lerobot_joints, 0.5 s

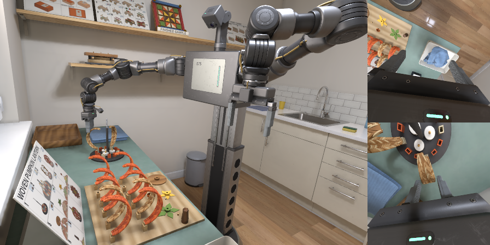R joints 84 53 -119 54 -59 17 142, 527 -599 171, 0 2 -100, 70 71 1, 41. L joints 138 58 -133 118 -79 21 143, 430 430 441, 0 0 -100, 0 100 0, 110. Torso joints 878. Base. Camera 986 731 598, -67 -69 -25, -73 68 7
{"right_j1.pos": 83.8, "right_j2.pos": 52.5, "right_j3.pos": -119.4, "right_j4.pos": 54.2, "right_j5.pos": -58.8, "right_j6.pos": 17.0, "right_j7.pos": 142.0, "right_grip.pos": 37, "left_j1.pos": 138.2, "left_j2.pos": 57.6, "left_j3.pos": -133.3, "left_j4.pos": 117.7, "left_j5.pos": -78.6, "left_j6.pos": 20.8, "left_j7.pos": 142.7, "left_grip.pos": 100, "t1.pos": 877.7, "forward.pos": 0.0, "left.pos": 0.0, "turn_left.pos": 0.0}

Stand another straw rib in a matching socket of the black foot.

{"right_j1.pos": 95.6, "right_j2.pos": 52.9, "right_j3.pos": -122.5, "right_j4.pos": 74.8, "right_j5.pos": -63.4, "right_j6.pos": 10.8, "right_j7.pos": 131.0, "right_grip.pos": 46, "left_j1.pos": 138.4, "left_j2.pos": 57.5, "left_j3.pos": -133.3, "left_j4.pos": 117.4, "left_j5.pos": -78.8, "left_j6.pos": 21.0, "left_j7.pos": 142.5, "left_grip.pos": 100, "t1.pos": 875.6, "forward.pos": 0.0, "left.pos": 0.0, "turn_left.pos": 0.0}
